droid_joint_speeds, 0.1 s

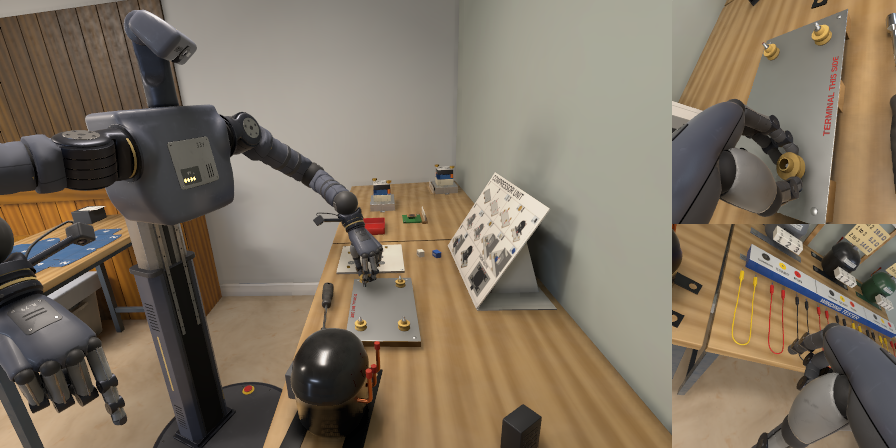R joints 73 102 -83 116 76 -44 21, 431 -480 230, 0 0 -100, 100 0 0, 72, tips 15 -12 123, 15 105 124, 6 43 74, -10 40 66, -22 39 60. L joints 17 56 -43 113 44 -49 13, 458 222 52, 0 0 -100, -84 55 0, 19, tips 14 -30 124, 25 -64 126, 5 -63 125, -10 -42 57, -22 -42 52. Torso joints 766. Base. Camera 873 -628 538, -48 82 -32, 88 48 -8

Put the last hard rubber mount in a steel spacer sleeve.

[0.00, -0.01, 0.00, -0.01, 0.00, 0.00, 0.00, 0.26, 0.000, 0.000, 0.000, 0.000, 0.000, 0.000, 0.000, 0.000, 0.000, 0.000, 0.000, 0.000, 0.000, 0.000, 0.000, -0.04, -0.04, -0.03, -0.09, -0.04, 0.09, -0.04, 0.96, 0.009, -0.032, -0.022, -0.006, 0.015, -0.006, 0.000, 0.000, 0.000, 0.000, 0.000, 0.000, -0.002, 0.000, -0.010, 0.000, 0.000, 0.000, 0.00]
